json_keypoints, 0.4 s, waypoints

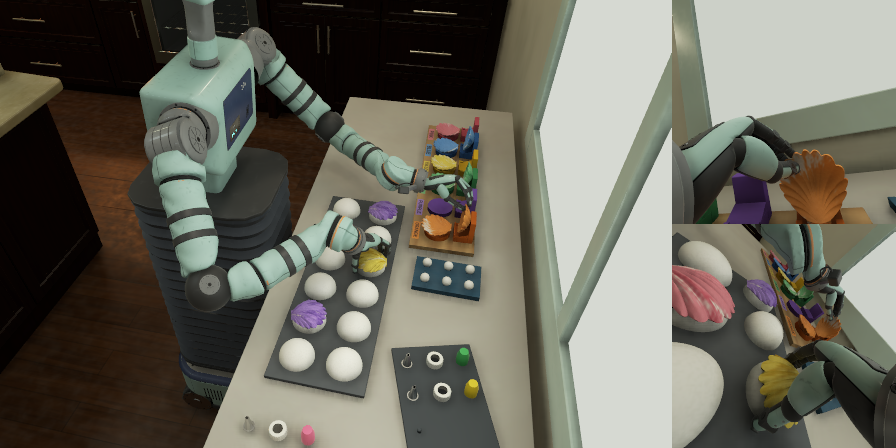R 447 -166 890, 7 6 -100, 68 73 9, 72, tips 13 -4 104, 18 81 106, 3 80 105. L 662 8 964, 70 -42 -58, -71 -39 -59, 6, tips 13 -31 105, 18 -49 106, 4 -49 106. Base. Camera 560 -1071 1811, -16 73 -66, 98 21 -1
{"right": {"points": [438.8, -172.8, 1009.0, 416.3, -199.4, 885.3, 478.3, -132.1, 893.7], "thumb": [13.1, -4.0, 104.4], "index": [17.9, 80.8, 105.9], "middle": [3.2, 80.2, 105.4]}, "left": {"points": [577.7, 58.3, 1033.6, 652.9, 3.2, 956.9, 671.2, 13.2, 972.0], "thumb": [13.2, -30.7, 104.8], "index": [18.1, -48.8, 105.9], "middle": [3.8, -49.1, 105.8]}, "base": [0.0, 0.0, 0.000]}

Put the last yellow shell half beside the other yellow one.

{"right": {"points": [438.6, -172.8, 1009.2, 421.3, -193.9, 886.2, 473.2, -137.6, 893.3], "thumb": [13.1, 0.0, 105.4], "index": [17.9, 76.7, 105.5], "middle": [3.2, 82.1, 105.4]}, "left": {"points": [564.2, 66.4, 1044.8, 629.4, 5.8, 959.9, 667.7, 26.7, 991.5], "thumb": [13.2, -16.2, 104.8], "index": [18.1, -62.9, 105.9], "middle": [3.8, -62.7, 105.8]}, "base": [0.0, -0.1, 0.000]}
